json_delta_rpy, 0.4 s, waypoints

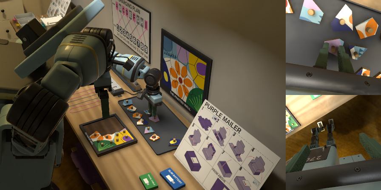R 256 -201 1294, 1 0 -100, 0 -100 0, 110. L 542 292 863, -1 0 -100, -27 96 0, 21. Base. Camera 188 -1056 1873, 19 82 -54, 97 -22 0

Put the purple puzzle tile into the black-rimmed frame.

{"right": {"position": {"x": -0.1, "y": -0.1, "z": -0.2}}, "left": {"position": {"x": 17.0, "y": 8.3, "z": -13.8}, "rotation": {"roll": 0.4, "pitch": -0.6, "yaw": 0.4}}}
